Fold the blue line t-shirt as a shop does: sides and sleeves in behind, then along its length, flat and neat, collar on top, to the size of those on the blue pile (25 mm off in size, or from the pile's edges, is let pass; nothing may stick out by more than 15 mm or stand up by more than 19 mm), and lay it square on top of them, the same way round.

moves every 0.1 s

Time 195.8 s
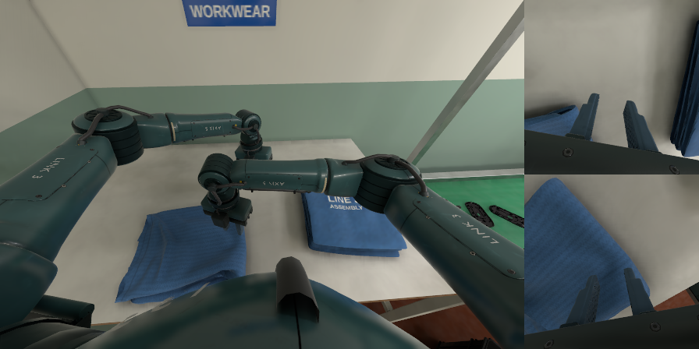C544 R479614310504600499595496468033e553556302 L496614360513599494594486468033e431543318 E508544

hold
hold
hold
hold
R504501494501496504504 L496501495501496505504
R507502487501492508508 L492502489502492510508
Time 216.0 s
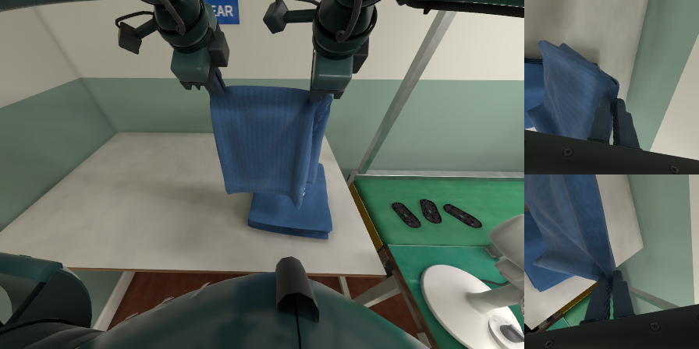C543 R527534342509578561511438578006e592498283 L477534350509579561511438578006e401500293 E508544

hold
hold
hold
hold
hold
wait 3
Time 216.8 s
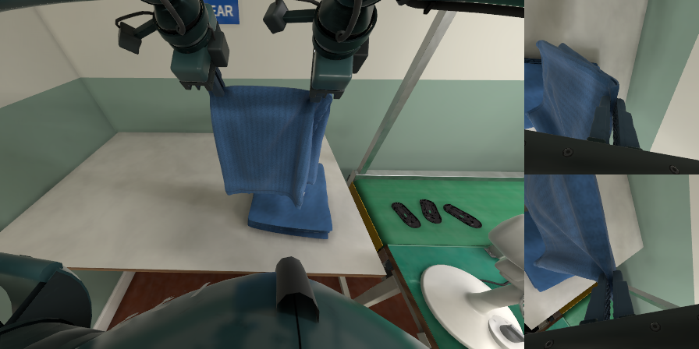C544 R527534342509578561511438578006e592498283 L477534350509579561511438578006e401500293 E508544

B505500500
B514498499
B522496498
B521497499
hold
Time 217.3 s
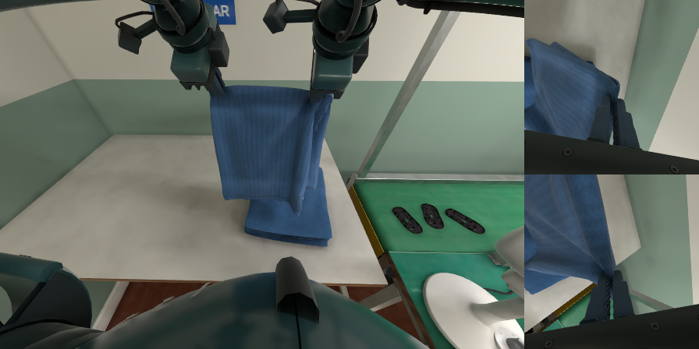C544 R526534342509579561511438578006e592498282 L477534349509579561511439578006e400500293 E508544

hold
hold
hold
hold
hold
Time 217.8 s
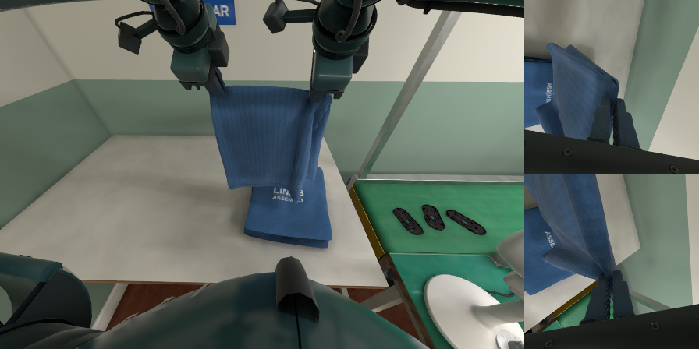C544 R526534342509578561511438578006e592498283 L477534349509579561511438578006e401500293 E508544

hold
hold
hold
hold
R508500510 L507500510
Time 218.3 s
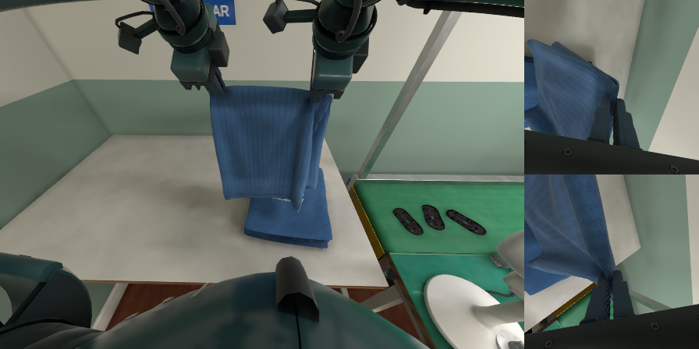C544 R527534342509578561511438578006e592498283 L477534350509579561511438578006e401500293 E508544

R516500521501500500500 L515500521501500500500
R520500527501500500500 L519500526
R518500526 L518500525502499499500
R516499524502499499500 L515499524
R516499524 L515499524
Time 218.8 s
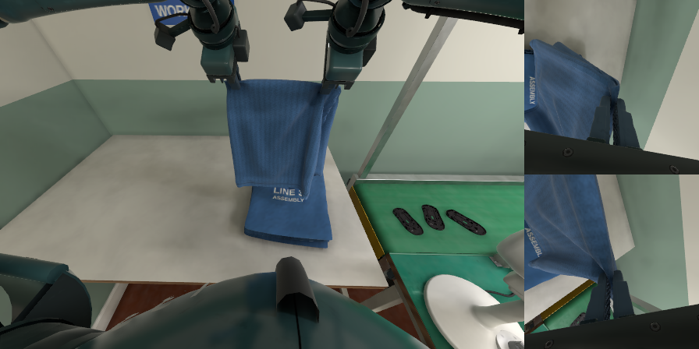C544 R535534355509578563510437577006e595502284 L485534362509578562510437577006e411500300 E508544

R517500524 L515499524501500500500
R516500524501500500500 L515500523502500500500
R514499523502500500500 L513500522
R512500522 L512500522e518500507
R511500522502500499500 L511500522502500500500
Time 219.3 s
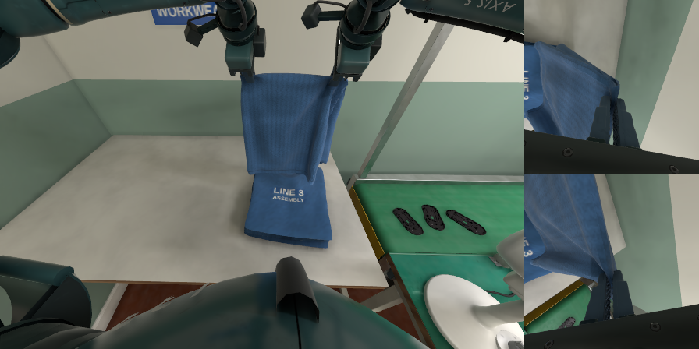C544 R543534368508576564510436576006e596506286 L492534375509577563511436576006e422500305 E508544

R511500521 L511500521
R510500521 L509500521
R509500521501500500500 L509500521502499499500
R509500521 L508500521
R509500520502500500500 L508501520
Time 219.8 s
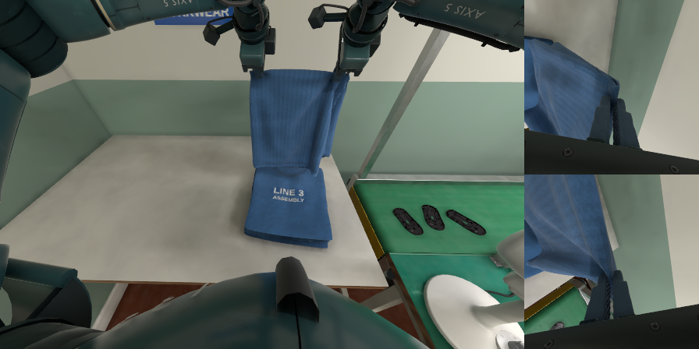C544 R548535380509575565510434575006e593508289 L498535386509575565510434574006e431503309 E508544

R508500520 L508500520
R508500520 L508501520501500500500
R507501519501500499500 L507501520502500500500
R507501519 L506501519
R507501519502500500500 L506501519
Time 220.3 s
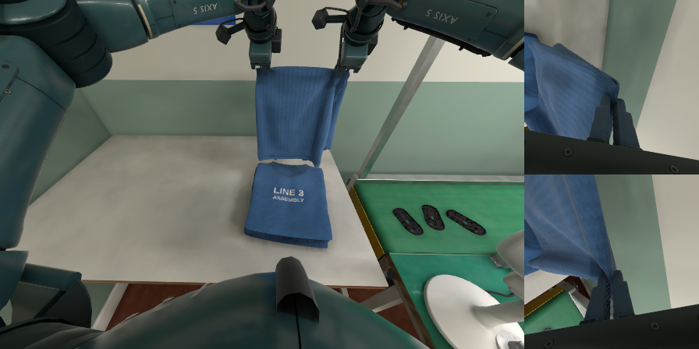C544 R552535390509574566510433574006e588511292 L502535397509574566510433574006e441506312 E508544

R506501519 L506501519501500499500
R506502519 L505502518
R505502518501500499500 L504502518502500500500
R504501517 L504503518
R504502517 L504502518
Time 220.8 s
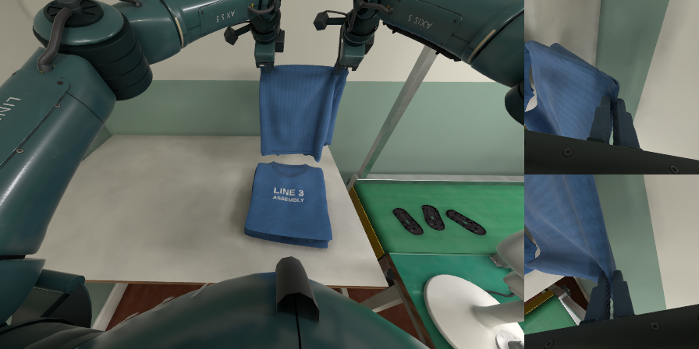C544 R555536401509573568510432572006e580513296 L504536407509573568510432572006e452511314 E508544

R503502518502500500500 L503502518501500499500
R502502517 L502502516
R501501510 L501501509
L500500503501499500500
hold
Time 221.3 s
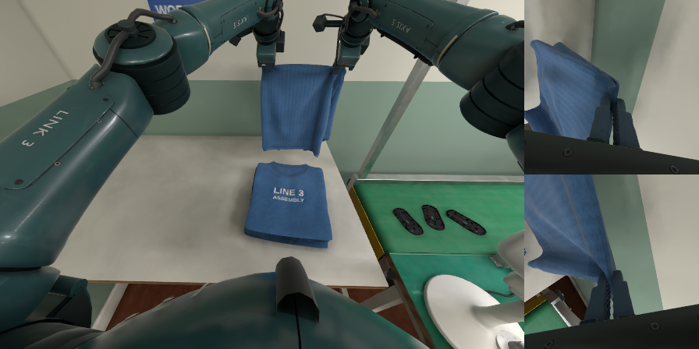C544 R556537407509572569510431571006e572516299 L505537414510572568510431572006e463515313 E508544

hold
hold
hold
hold
hold
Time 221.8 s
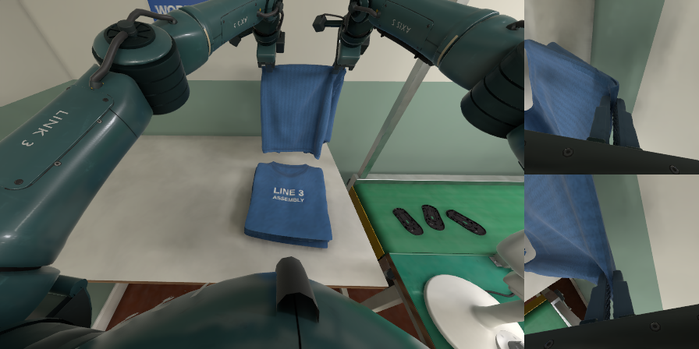C544 R556537407509572569510431571006e572516299 L505537414509572569509431571006e463515313 E508544

hold
hold
hold
hold
hold
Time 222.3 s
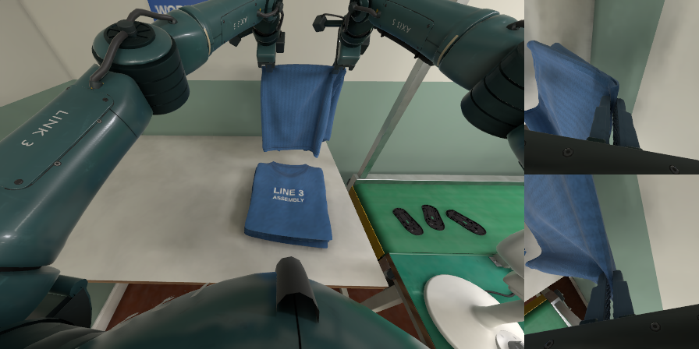C544 R556537407509572569510431571006e572516299 L505537414509572569509431571006e463515313 E508544

hold
hold
hold
hold
hold
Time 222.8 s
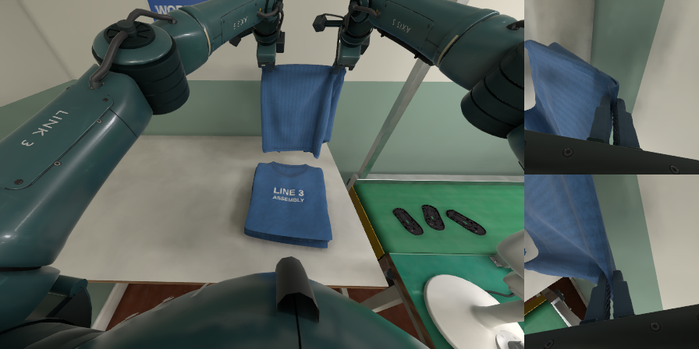C544 R556537407509572569510431571006e572516299 L505537414509572569509431571006e463515313 E508544

hold
hold
hold
hold
hold
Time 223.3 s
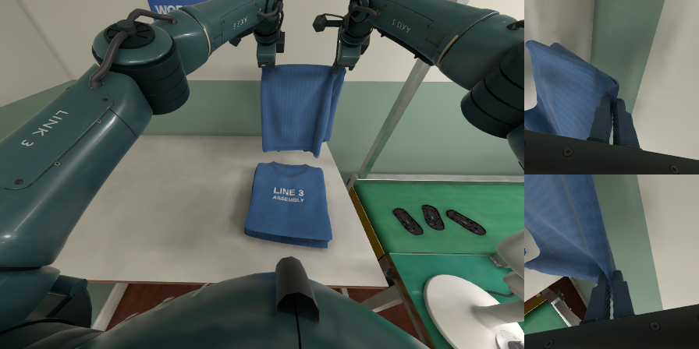C544 R556537407509572569510431571006e572516299 L505537414509572569509431571006e463515313 E508544

hold
R504505502 L504505502
R508510503501500499500 L508510503501500500500
R511513504 L511513504
R510513503501500500500 L509512504
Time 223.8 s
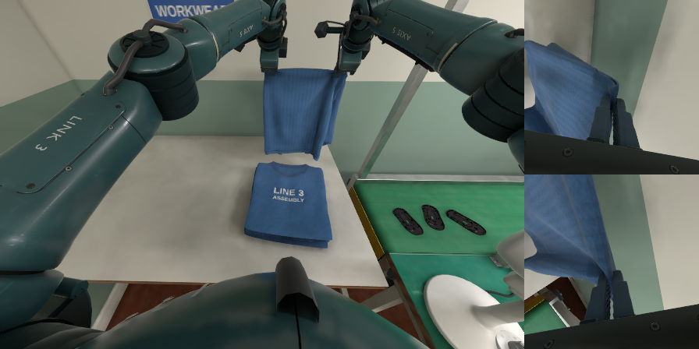C544 R559540408510571569510430571006e574517299 L508540415509572569510430571006e467518313 E508544

R507512502 L507513502501500500500
R505512501 L504512501
R502513501501500499500 L501513501501499500500
R502515500 L501514501
R502515499 L502515499
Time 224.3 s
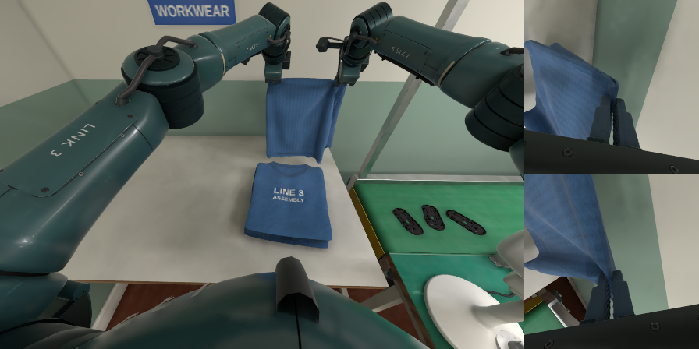C544 R561548409510571570509429570006e578521299 L511548416509571570509429570006e467521314 E508544

R502513498 L501514498
R501512497 L501511498
R501510497 L501509498
R500507496 L500506496
R499504495 L499504495
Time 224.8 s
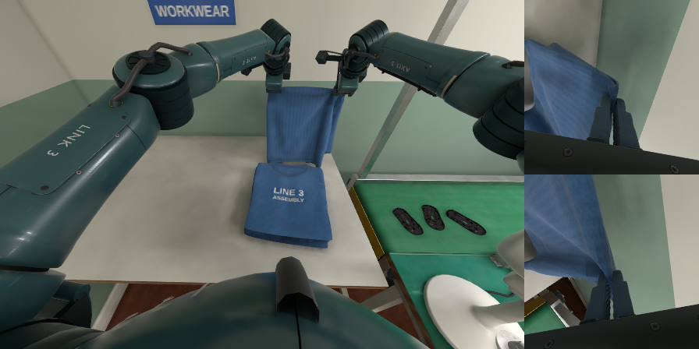C544 R562554407510571570510429570006e582523298 L511554414509571570509430570006e462522315 E508544

R497502494 L497502494501500500500
R496501493 L496501493
R495502491 L494501492
R494502490 L493501490
R493501489 L493502488
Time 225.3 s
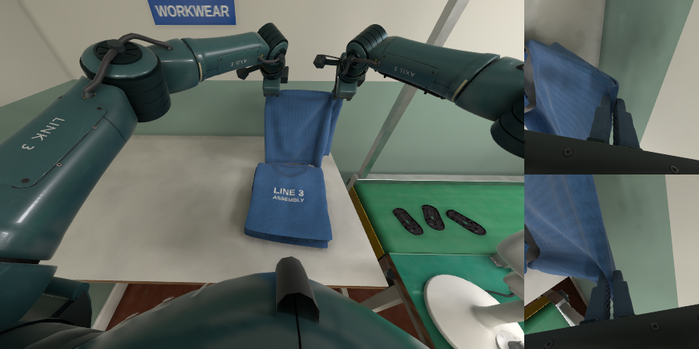C544 R559555403510571570509429570006e587522297 L509555410509571570510429570006e452519316 E508544

R492501488 L492501488
R492501487 L492500488
R492501487 L492501487
R493501487e507494495 L492501487
R493501487e507494495 L493501487e485491496
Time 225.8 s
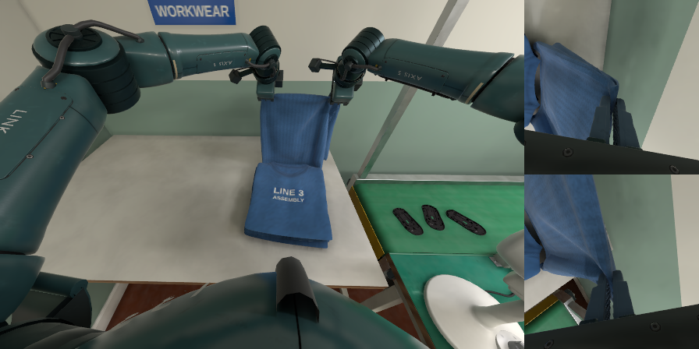C544 R555556396510571570510429570006e591521294 L505556403509571570510429570006e442516316 E508544

R493502487e507495494 L494502487
R495503487e507497495 L495502487
R496503487 L495503488
R496503487 L496503488
R496503487 L496503488
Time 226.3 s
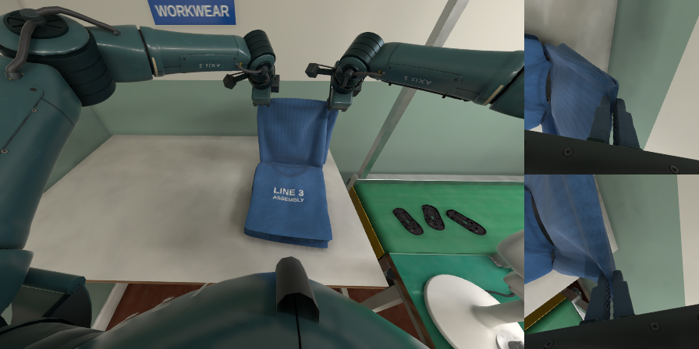C544 R552558389510571570510429570006e594519292 L502558396509571570510430570006e435512314 E508544

R496504487 L496504487
R496505487 L496505487
R497505487 L497505486
R498504486 L497504486
R498504485499500500500 L497504486
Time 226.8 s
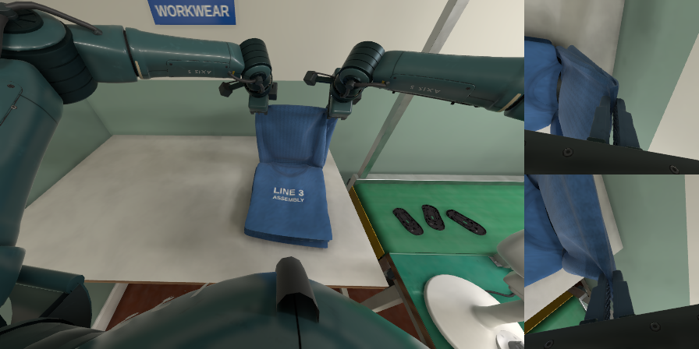C544 R551560382510571570509429570006e598519290 L500560389509571570509430570006e430511313 E508544

R497505485 L497505486499500500500
R497506485 L498506485
R498506485 L499506485
R499505486 L499505486
R499503491 L499503491
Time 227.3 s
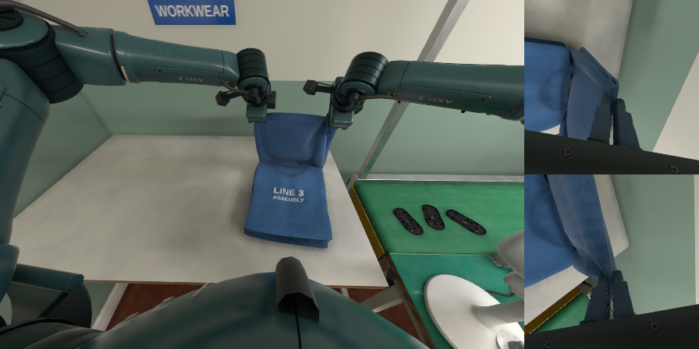C544 R550563374510572569510430571006e602519287 L499563381510572569510430571006e426511312 E508544

hold
hold
L500500500
R500500500
hold
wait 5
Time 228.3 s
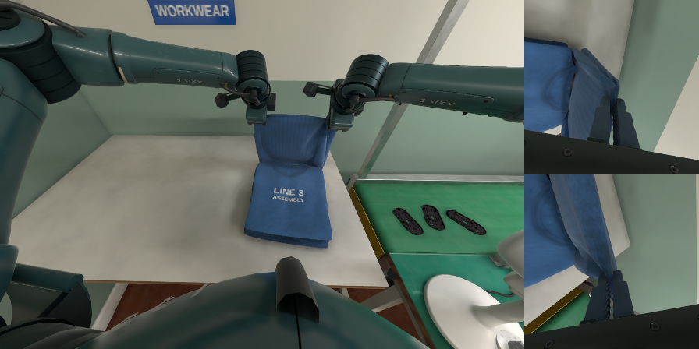C544 R550563373510572569510430571006e602519287 L499564380510572569510431571006e426511312 E508544

R501500502 L501500502 B498500500
R502500505 L502500505e505497500 B495501500
R502499508 L502499508 B492502500
R503499510 L502498510 B490502500
R503499512 L503500512 B488502500
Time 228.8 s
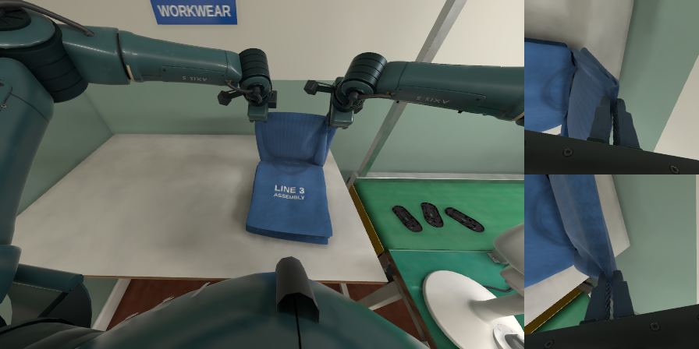C544 R551564377510572569510430571006e601520289 L500563384510572569510431571006e429511313 E508544

R504500513 L505500513 B486502500
R505500513 L505500513 B485503499
R505499513 L504499513 B485503499
R504499514500500500500 L504500513500500500500 B486502500
R504500513 L503500513 B488502500
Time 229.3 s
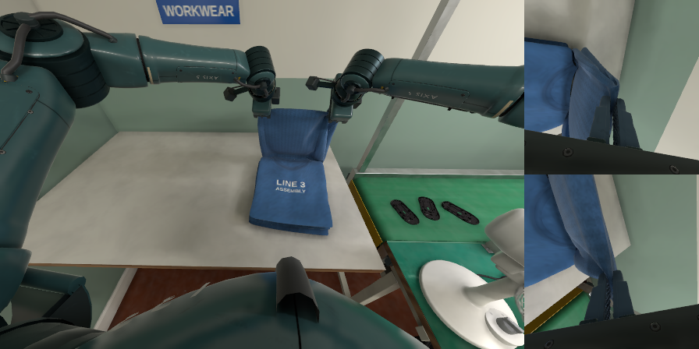C543 R553563385510572569510431571006e598521291 L502564391509572569510431571006e434513315 E508544

R504500511 L503499512 B489502500
R503500509 L503499509 B491502500
R502500506 L502500506 B493501500
R501500504
R501500502 L500500502
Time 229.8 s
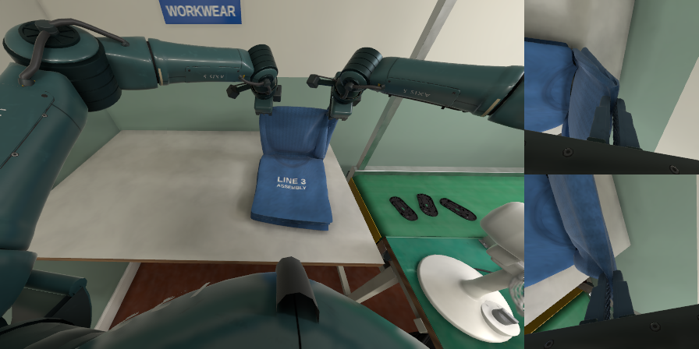C543 R554563388510572569510430571006e596522292 L504563395509572569510431571006e437515315 E508544

L500500501
hold
hold
hold
hold
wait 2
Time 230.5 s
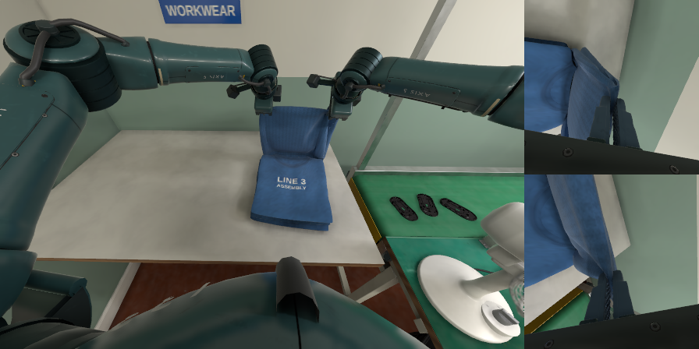C544 R554564388510572569510431571006e596522292 L504564395509572569510431571006e437515315 E508544

Re500502500 Le500502499
R500499500 L500499500
Re499505499 Le500505499
Re499507499 Le500507498
Re499509499 Le500509498
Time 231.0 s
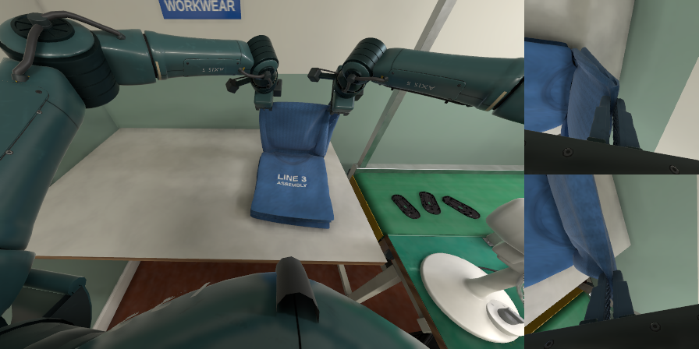C544 R554559388510572569510431571006e596520291 L504559395509572569510431571006e437513315 E508544

R500498500e498508499 Le501509498
Re498509499 Le501510497
Re498511499 Le501511497
Re497511499 Le501512497
Re497511499 L500499499e502513497
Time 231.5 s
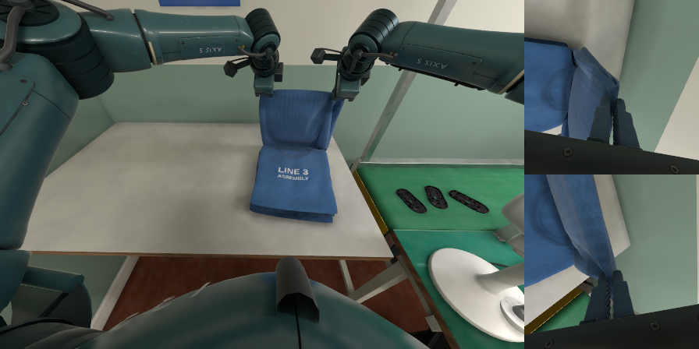C544 R554549388510572569510431571006e595515291 L504549395509572569510430571006e437509314 E508544

Re496512499 Le502513497
Re496512499 Le502513497
Re496512499 Le503513497
Re496512499 Le503513497
R500500499e496512499 L500500500e504513497
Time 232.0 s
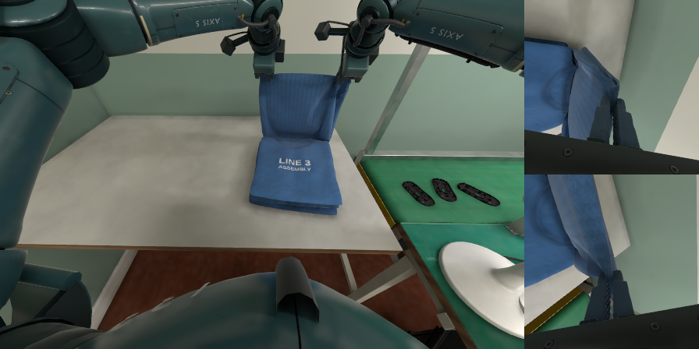C544 R554538388510572569510430571006e593511290 L504538395509572569510430571006e439505312 E508544

Re495512499 L500500500500500500500e504513497
Re495512499 Le504513497
Re494511499 Le504513497
Re494512499 L499500499e505513497
Re494511499 Le505512497
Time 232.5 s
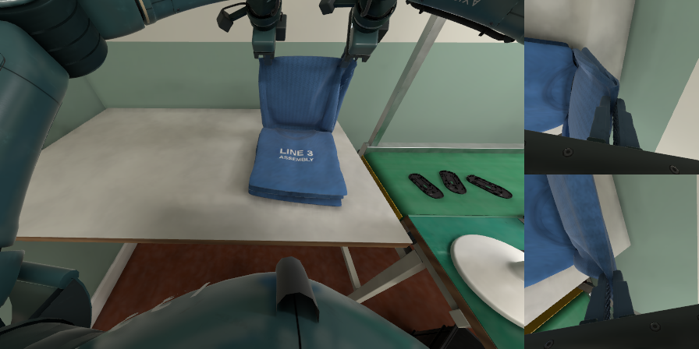C544 R554527388510572569510431571006e590507290 L503527395509572569510431571006e441501310 E508544

R500500500e496508500 L500500500e504509498
Re497506500 Le503506499
hold
Re499503500 L500501500e501503499
hold
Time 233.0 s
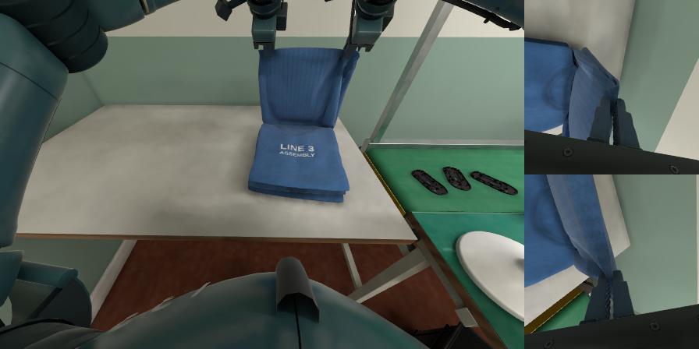C544 R554524388510572569510430571006e588506290 L504524395509572569510430571006e443501310 E508544

hold
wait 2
L500500500
hold
hold
R499504492 L499504493
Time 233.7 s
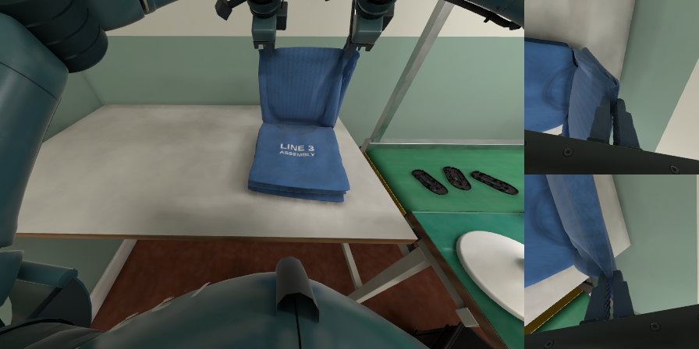C544 R554524388510572569510430571006e588506290 L504524395509572569510430571006e443501310 E508544

R498508486 L498507486
R498509483501500500500 L496508483501500500500
R498509483 L497509484
R498510484501499500500 L497510485501500499500
R498510485 L497509485
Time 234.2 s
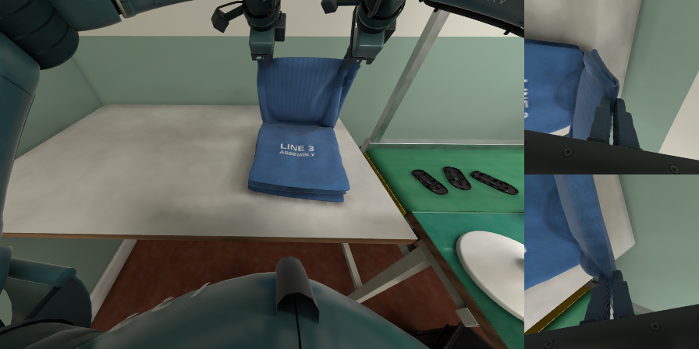C544 R553528380509571570510429570006e596507286 L502528387510571570510429570006e434500308 E508544

R498510485 L497509484
R498510485 L497509485501500500500
R498510485501500499500 L497510485
R498510485 L498510485
R498510485501500500500 L498509486501499500500
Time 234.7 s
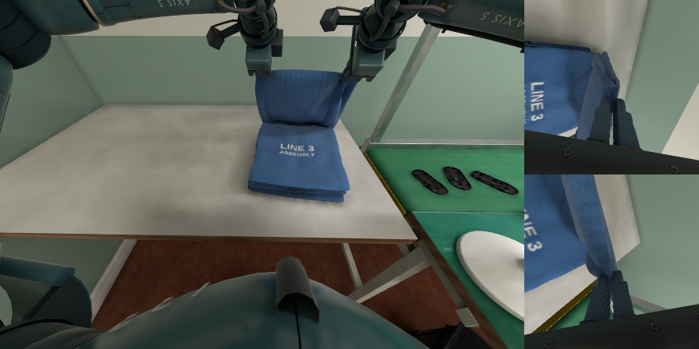C544 R552534372510570571509428569006e602508283 L501534379510570571510429569006e428500307 E508544

R498510485 L498510486
R498510486 L498510486
R498510486501500500500 L497510486501500500500
R498511486 L498510486
R498511486 L498510487
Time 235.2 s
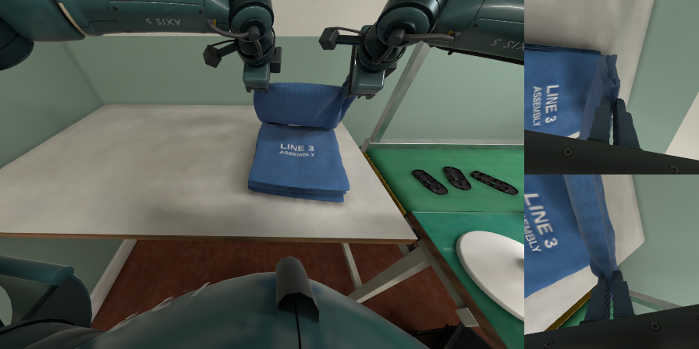C544 R551540364509569572509427568006e606510280 L500539371510569572509427568006e424500306 E508544

R498510487501500499500 L498511487501500500500e495498497
R498510487e505500495 L498511487
R498511487501500500500e505500495 L498510487501500500500
R498510488 L498511487e493517507
R498511488501500500500 L498512488501500499500e492534515
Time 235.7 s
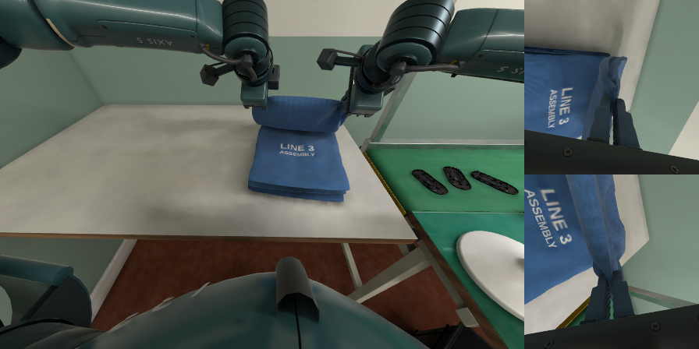C543 R550545357510568573509426567006e609511278 L499545364510568573509426567006e421502306 E508544

R499511488 L498512489e493539516
R499511488 L498511489501499500500e495534513
R499511489 L498511489e498530510
R499512489501500499500 L498512490e498529508
R499512489 L498512490e498529507
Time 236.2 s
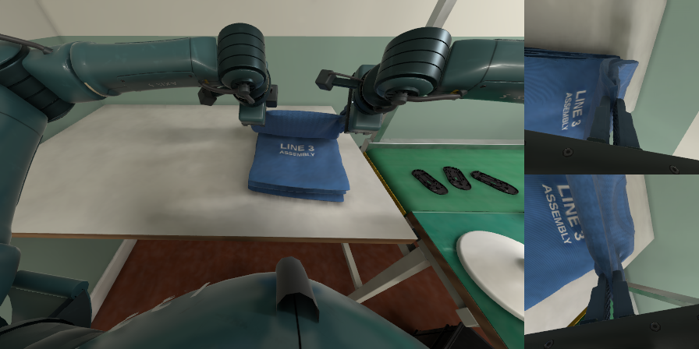C544 R549551351510567574509425566006e611513276 L498551358510567574509426566006e418520313 E508544

R499512489 L498512489501500500500e500529506
R499512489 L498512489e499525504
R499512490 L499512490e500522503
R499511490501500500500 L499511491e502524503
R499511491 L499512491501499500500e502524503
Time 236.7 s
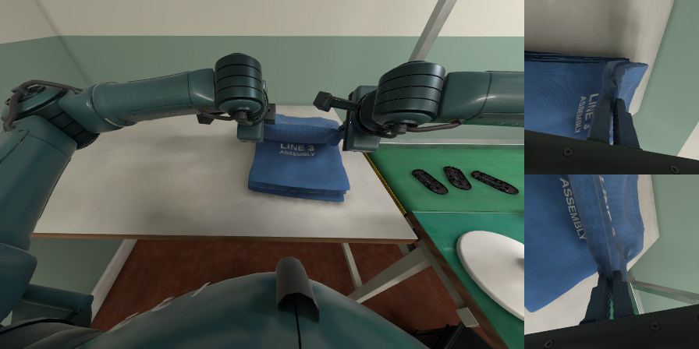C544 R549558345510566574509425565006e613515276 L498557352511566574509425566006e418534315 E508544

R499511491 L499512491e502519502
R499511491e500504500 L499511491e501517500
R499511492e501506500 L499511492e501519500
R500510492501500500500e502505500 L500510492e501517499
R501512492 L500511493501500500500e499517499
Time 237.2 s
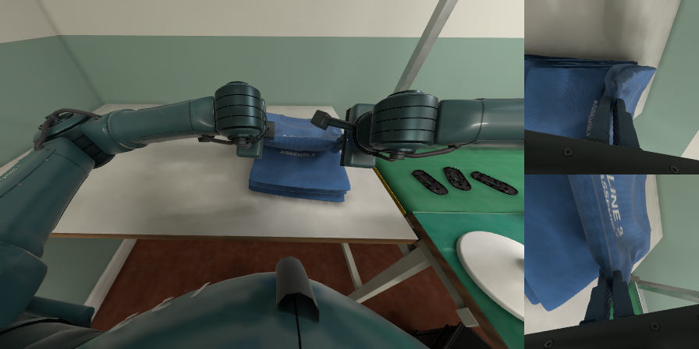C543 R548563341510565575508424565006e614517276 L497563347510566575508425565006e420544315 E508544

R503513493 L501511494e501517498
R503514493 L501511494e501516498
R504514494 L503510494e500512499
R500510493501500500500 L499509493e501513498
R499509493 L498510494501500500500e501514497
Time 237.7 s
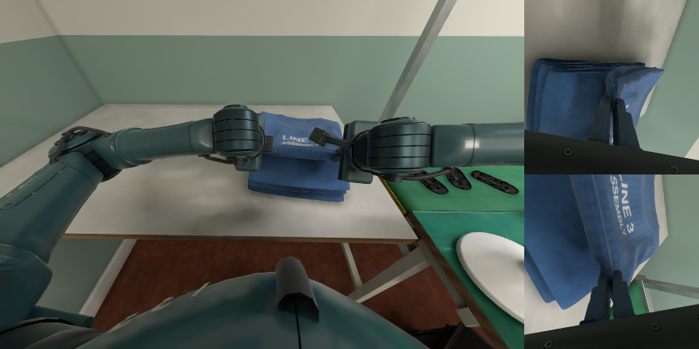C544 R547569337510565576509424564006e614520277 L497569343511565575508424565006e419552314 E508544

R500509495 L500509495e499510498
R500506497 L500506497e500506499
hold
hold
hold
R500503497 L500503497
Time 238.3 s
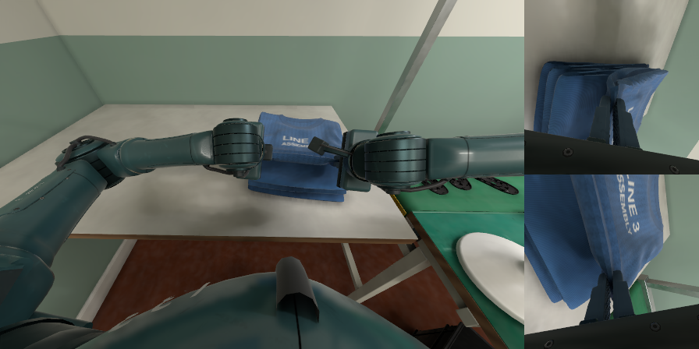C544 R547572335510565576509424564006e614521277 L496571342511565576509424564006e419555314 E508544

R500506495 L500506495e501508498
R501507494 L500506494e502510498
R501506495 L500506495e502509498
R500506495 L500506495e501508498
R500505495 L500506495e501507498
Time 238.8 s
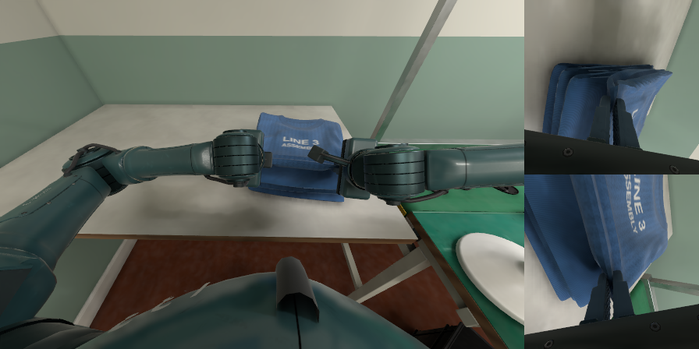C544 R547575333510565576509424564006e614522277 L496574340511564576509424564006e420559313 E508544

R500505495 L500505496e502507498
R501505496 L500505496
R501505496 L500505496
R501504496 L500504497
R500504496 L500503497
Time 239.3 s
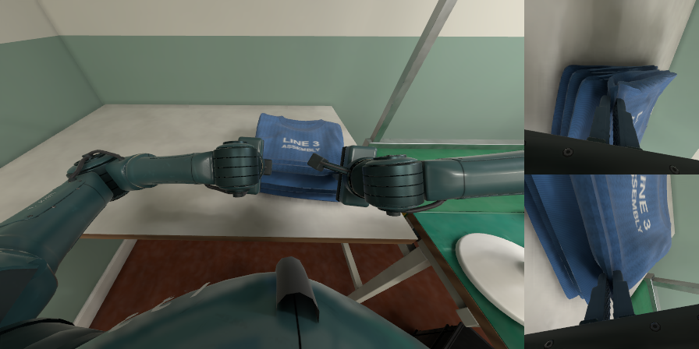C544 R547577331510565576509424564006e614524278 L496577338511565576509424564006e420562312 E508544

R500504497 L500503497e502507498
R500504497 L501504497
R501503497 L500504497
R501503497 L500503497
R500503497 L500502498
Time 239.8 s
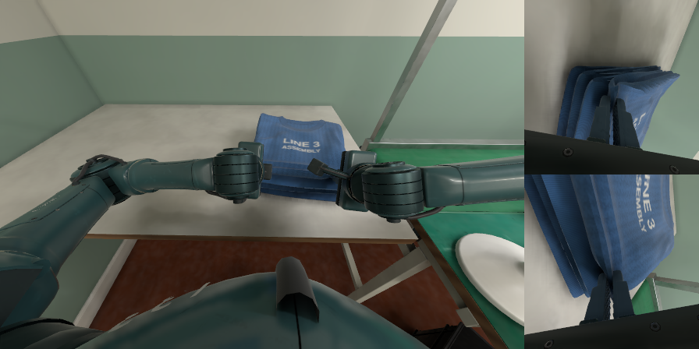C544 R547579329510564576509424564006e614525278 L496579336511564576509424564006e420565311 E508544

R500502498
hold
hold
hold
R501500500500500500517 L500500499500500500517
hold
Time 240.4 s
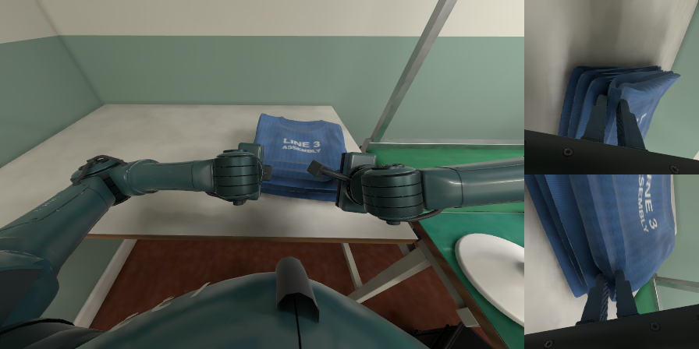C544 R547580329510564576509424564011e614525278 L496579336511564576509424564014e420565311 E508544

L500500500
hold
R500500500
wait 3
R500499501 L501499501
hold
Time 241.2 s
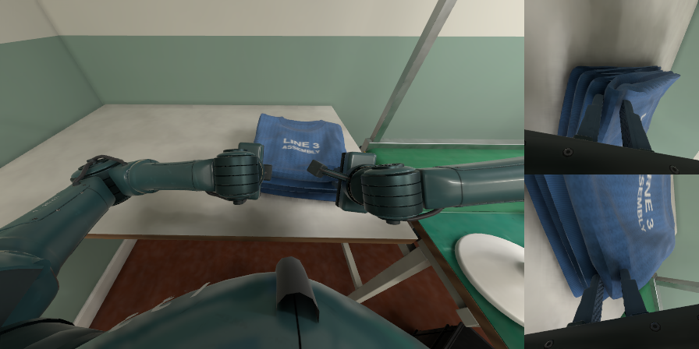C544 R547580329510565576509424564023e614525278 L496579336511564576509424564023e420565311 E508544

R500498501 L500499501
R501498501 L500499501
L500498501
R500499500499500500500 L500498500499500500500
R500499498498500500500 L500499498498500500500
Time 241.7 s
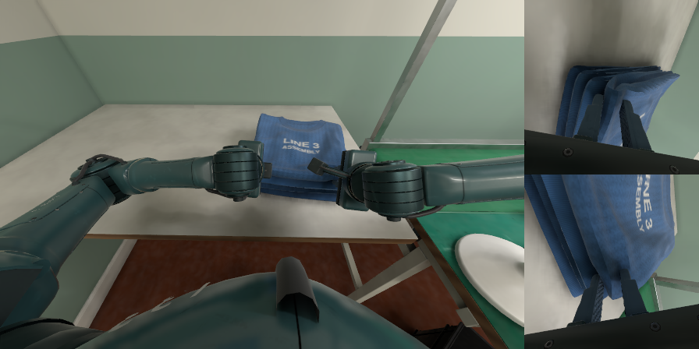C544 R547579330510565575509424565023e614525278 L496579336511565575509424565023e420564311 E508544

R499499496498500500500 L500499496497500501500
R499499494497500500500 L500499493497500501500
R499498493497500501500 L499498493498500500500
R499498492497500501500 L499498492497500500500
R499498492497500500500 L499498492497500500500
